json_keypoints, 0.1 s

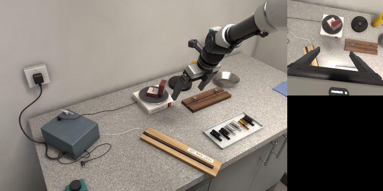R 568 -50 167, 39 1 -92, 0 -100 -1, 128. Camera -14 499 713, 70 -41 -59, -50 -87 1
{"arm": {"points": [521.6, -50.9, 277.2, 568.0, 23.6, 167.1, 568.5, -123.9, 166.3]}}

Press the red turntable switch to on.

{"done": true}
